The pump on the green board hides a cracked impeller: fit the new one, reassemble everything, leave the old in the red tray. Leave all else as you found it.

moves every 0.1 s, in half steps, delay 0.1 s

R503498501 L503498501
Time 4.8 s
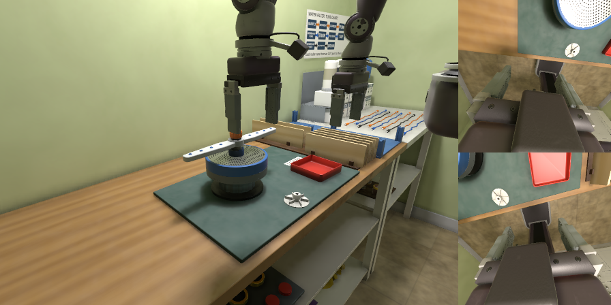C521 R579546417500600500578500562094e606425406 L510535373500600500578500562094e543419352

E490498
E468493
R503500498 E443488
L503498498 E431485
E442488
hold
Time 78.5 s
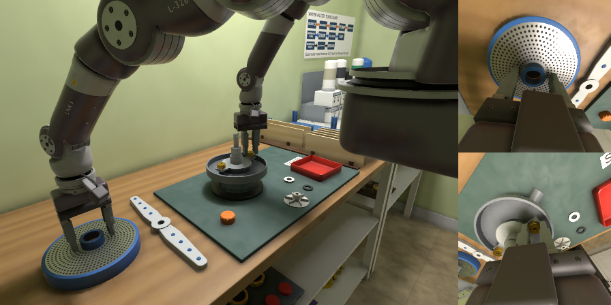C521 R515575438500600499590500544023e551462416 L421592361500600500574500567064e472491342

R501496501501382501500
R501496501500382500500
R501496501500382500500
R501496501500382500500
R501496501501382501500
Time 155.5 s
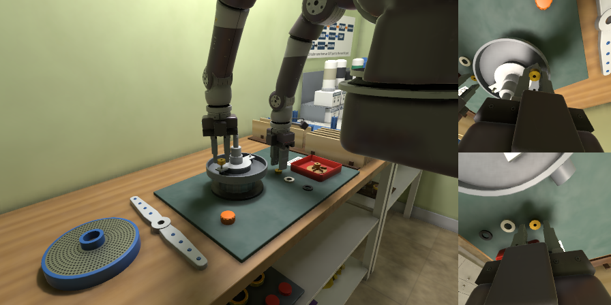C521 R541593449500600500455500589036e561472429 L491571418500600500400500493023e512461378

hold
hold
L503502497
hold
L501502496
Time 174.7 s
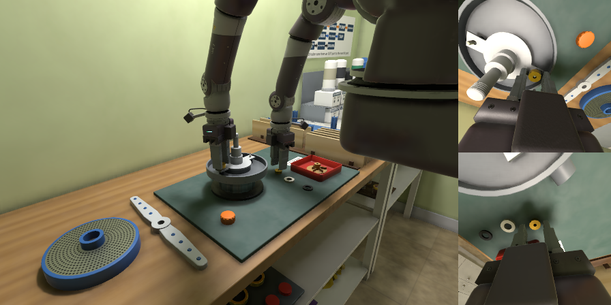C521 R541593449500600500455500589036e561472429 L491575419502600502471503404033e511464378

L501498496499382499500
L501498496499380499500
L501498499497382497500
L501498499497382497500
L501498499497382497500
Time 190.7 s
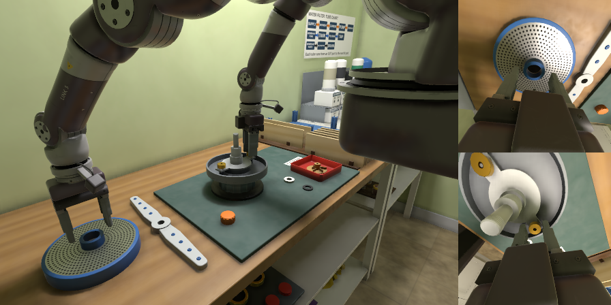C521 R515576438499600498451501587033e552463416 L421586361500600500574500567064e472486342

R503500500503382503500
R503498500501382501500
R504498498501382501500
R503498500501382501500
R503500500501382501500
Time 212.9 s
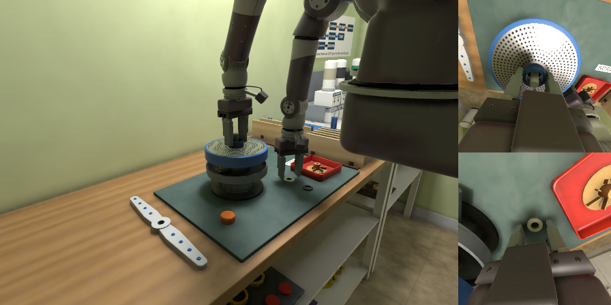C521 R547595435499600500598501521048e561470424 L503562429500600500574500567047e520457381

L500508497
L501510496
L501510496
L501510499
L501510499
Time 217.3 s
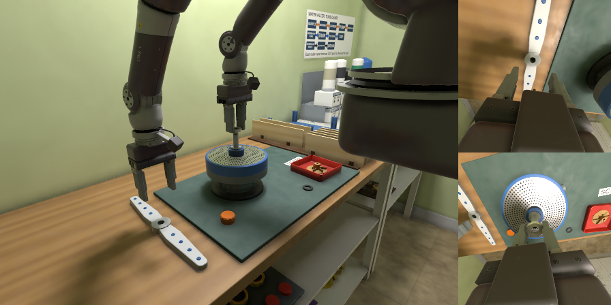C521 R503553427500600501574500567033e551449406 L452583383501600500574499567064e485472358

L501564499
L503532500
hold
L501498501
hold
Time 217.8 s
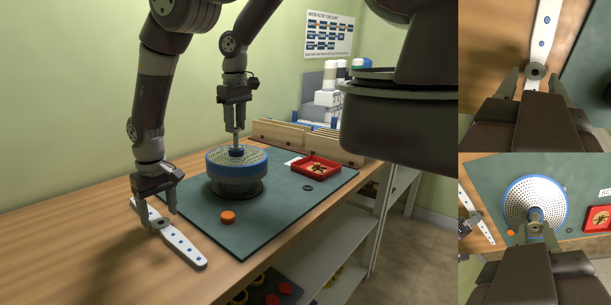C521 R503553427499600500574500567033e551449406 L452595382500600500574500567064e484480359

hold
L503498500
R504498501 L504498501
hold
R504498501
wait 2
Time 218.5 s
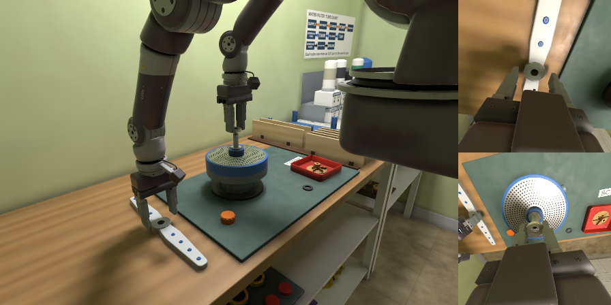C521 R503553427499600500574500567033e551449406 L452595383500600500574500567064e485480359

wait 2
R503500500
R503504500
R503508500
R504510498
R504512498
R504512498
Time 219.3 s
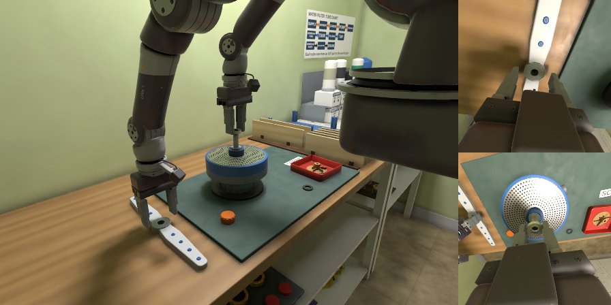C521 R503555427499600500574500567033e551451406 L452595383500600500574500567064e485480359

R503510500
R503510500
R503510500
R503510500
R503510500
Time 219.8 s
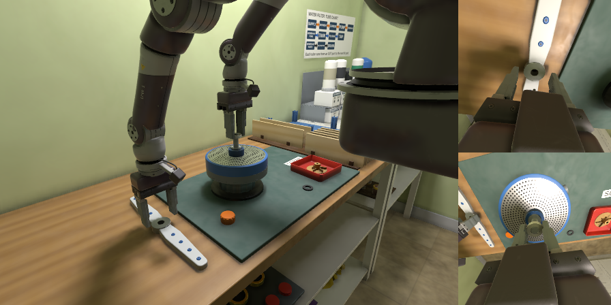C521 R503558427499600500574500567033e550453407 L452595383500600500574500567064e485480359

R503510500
R504510498
R504510498
R503510500
R503510500
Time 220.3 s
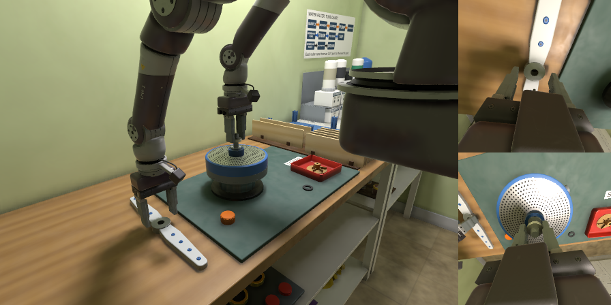C521 R503561427499600501574500567033e549455407 L452595383500600500574500567064e485480359

R503510500
R503510500
R503510500
R503510500
R503510500
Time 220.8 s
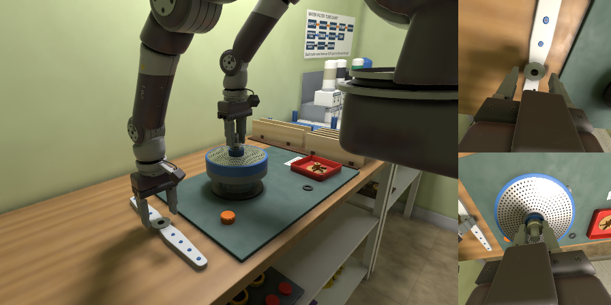C521 R503564427499600500574500567033e548458407 L452595383500600500574500567064e485480359

hold
hold
hold
L503512500
L503526500
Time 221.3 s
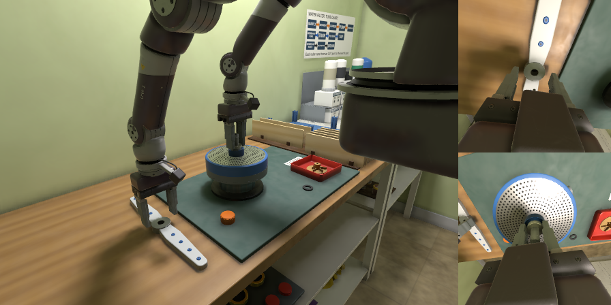C521 R503566428499600500574500567033e548458407 L452595383500600500574500567064e484481359

L503532500
L501524501
L503514500
R504498498500500500515 L504506498500500500476
hold
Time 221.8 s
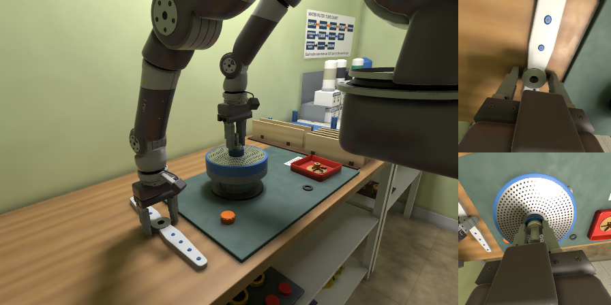C521 R503566428499600500574500567033e548458407 L452601383500600500574500567064e484487359

hold
hold
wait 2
R503476500 L503474500500500500490
R503450500 L503448500500502500500
R510434498 L504418504501512501500
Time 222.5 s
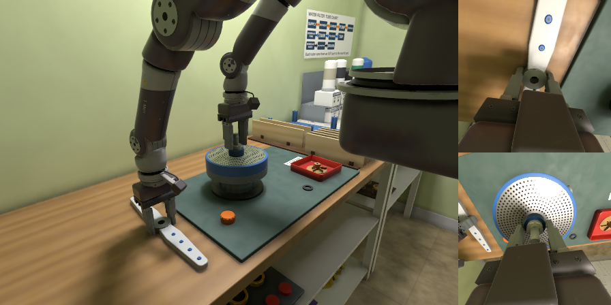C521 R503563428499600500574500567048e549455407 L452599383500600500574500567047e484482359

R522436496 L510400507500522500500
R548454495 L521386516499538499500
R575476492 L530382527499554499500
R604496490 L544386540500564500500
R624506489 L559394551500566500500
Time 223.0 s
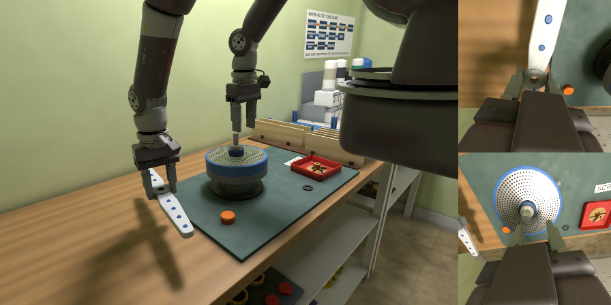C521 R514552426499600501574500567048e558441406 L457573387500600500592500540047e491458360

R634520487 L574412562499566499500
R632536485 L583428573499566499500
R623558487 L589446581500568500500
R610578489 L592460584501568499500
R587600490 L595474586500568497500
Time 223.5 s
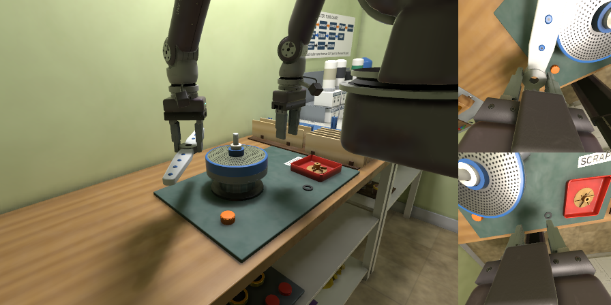C521 R547561423499600501574500567048e567440410 L476554404499600500598501482047e507446367

R566614493 L595484586500566497500
R542618495 L591492581501564499500
R522614496 L584496574501560499500
R510590498 L566498558501544499500
R503560497 L546498539501528499500
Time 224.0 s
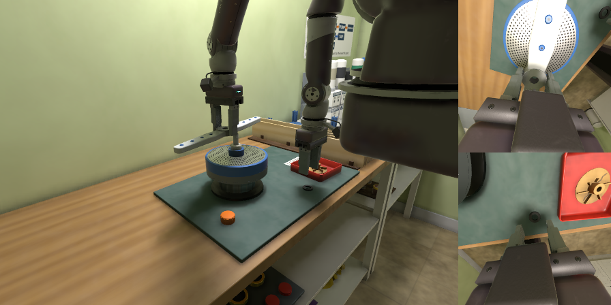C521 R559590422500600500574500567048e564465418 L499551425500600499574500432047e520449377

R500528497 L524498519503514500500
R498510496
R500500497500500500500
Re530506476 L500496497500500500500
Re530504476 L501496499
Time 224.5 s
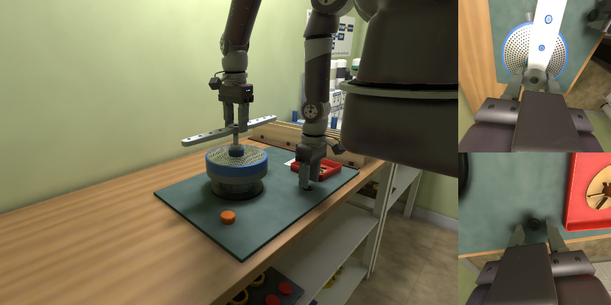C521 R559596422500600501574500567048e563469419 L503551429500600500568500426047e521450378

Re530506476
Re530506476
R498498496 L500498497
R497498494
Re529506475
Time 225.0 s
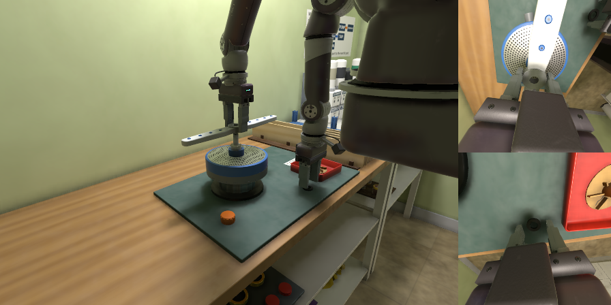C521 R559596422500600501574500567048e563469418 L503551429500600500568500426047e521450378

Re530506476 L501498496
Re530506476
Re530506476
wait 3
L500500497
L500502497
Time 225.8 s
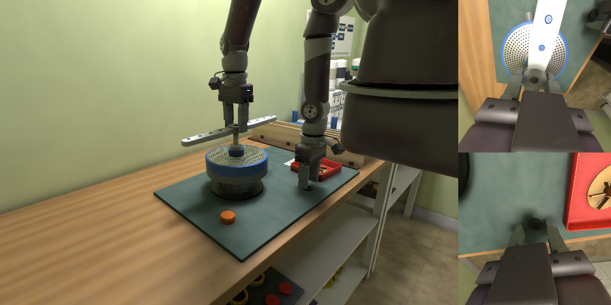C521 R559596422500600501574500567048e563469418 L503551429500600500568500426047e521450378

L500506497
L501508499
L501510499
L501510499
L500510497
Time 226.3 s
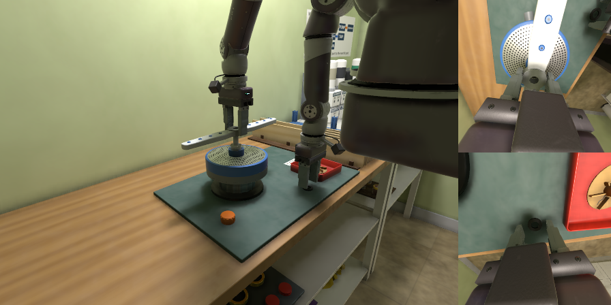C521 R559596422500600501574500567048e563469418 L503554429500600500568500426047e521452379

L500510497
L501510496
L503508497
L503508497
L501510496
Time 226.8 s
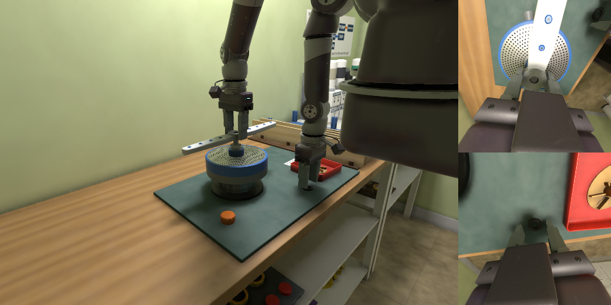C521 R559596422500600500574500567048e563469418 L503557429500600500568500426047e521454380

L500510497
L500510497
L501510496
L503510497
L501510496
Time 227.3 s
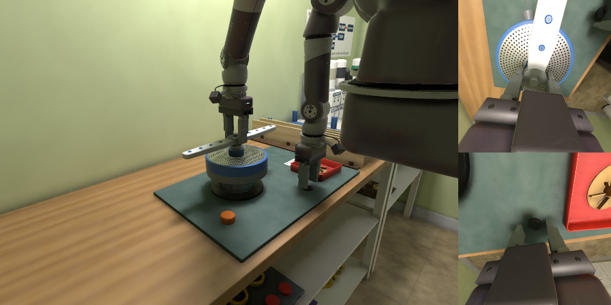C521 R559596422500600500574500567048e563469418 L503560429500600500568500426047e521456381

L501508496
L501504496
hold
hold
R501512499
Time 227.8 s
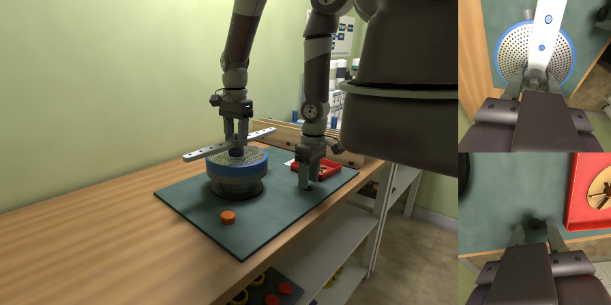C521 R559596422500600500574500567048e563469418 L503562429500600500568500426047e520457381

R501524499
R501520499
R500508497500500500476 L501498496500500500517
hold
L501498499
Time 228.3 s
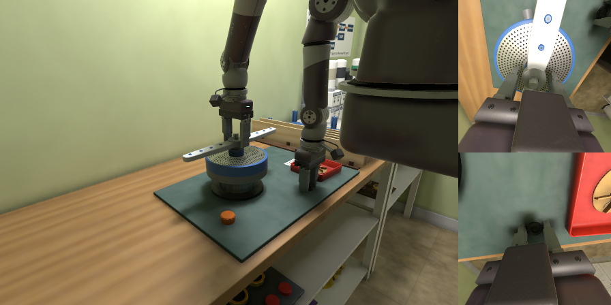C521 R559600422500600500574500567031e562473419 L503562428500600500568500426064e520457381

hold
hold
hold
R501498499500500500490
hold
hold
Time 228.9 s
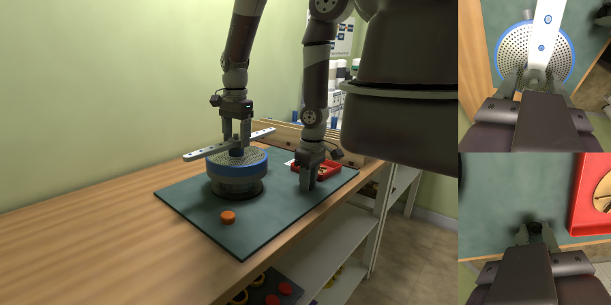C521 R559600422500600500574500567031e562473419 L503562429500600500568500426064e520457381

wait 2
L500476497
L500454497
L500440494500490500500
R501494499 L499440489500476500486
R501474499 L496456475500450500500
